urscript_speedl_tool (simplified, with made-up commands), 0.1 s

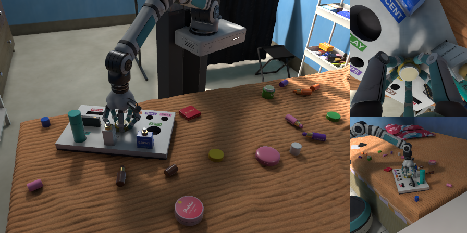R -194 703 908, -5 100 -3, -98 -4 19, 47, tips 0 -30 145, 30 -9 146, 18 26 146, -19 26 146, -30 -9 146. Base. Camera 1398, 0 59 81, 100 -1 0

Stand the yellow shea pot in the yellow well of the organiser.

speedl(in_tool([0.000, 0.000, 0.000, 0.00, 0.00, 0.00]), a=5)
rq_move(178)
set_thumb([0.000, 0.000, 0.000])
set_index([0.011, 0.000, 0.000])
set_middle([0.000, 0.000, 0.000])
set_ring([-0.001, 0.011, 0.001])
set_little([-0.011, -0.001, 0.000])
set_base([0.000, 0.000, 0.00])
